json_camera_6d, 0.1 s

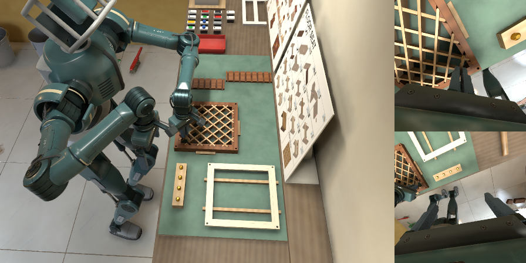R -140 53 1065, 2 62 79, -20 77 -60, 110. L -51 8 1429, 1 60 80, -75 53 -39, 5. Base. Camera 2057, -2 -62 -79
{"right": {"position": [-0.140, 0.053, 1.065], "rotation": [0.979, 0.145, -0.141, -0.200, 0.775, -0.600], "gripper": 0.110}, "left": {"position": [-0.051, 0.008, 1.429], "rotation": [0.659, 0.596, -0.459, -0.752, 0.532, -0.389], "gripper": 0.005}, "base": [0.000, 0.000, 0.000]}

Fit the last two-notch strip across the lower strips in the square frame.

{"right": {"position": [-0.140, 0.053, 1.065], "rotation": [0.979, 0.145, -0.140, -0.201, 0.775, -0.599], "gripper": 0.110}, "left": {"position": [-0.050, 0.013, 1.430], "rotation": [0.663, 0.591, -0.460, -0.749, 0.530, -0.398], "gripper": 0.000}, "base": [0.000, 0.000, 0.000]}
